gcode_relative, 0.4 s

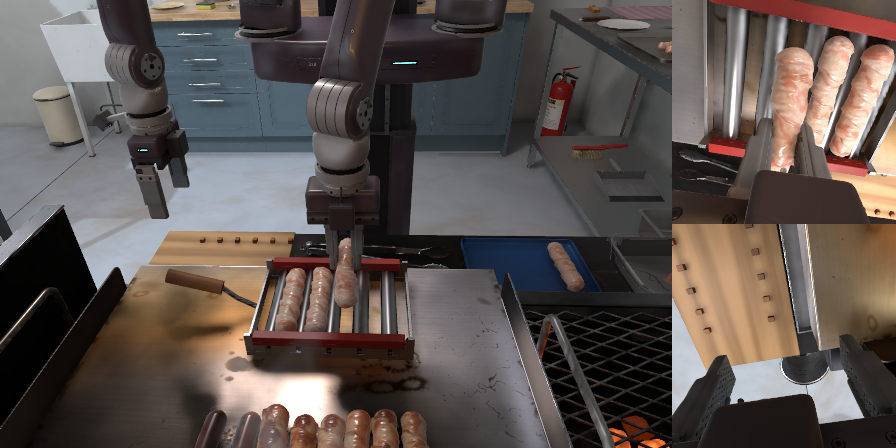R 335 -335 222, 0 0 -100, 100 0 0, 94. L 480 -24 204, -1 1 -100, 0 -100 -1, 22. Base. Camera 1025 13 625, -83 -8 -55, -7 100 -3

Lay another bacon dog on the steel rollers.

T2 G91 G1 X10.7 Y1.2 Z-30.0 A0.0 B0.0 C0.0 S21.3
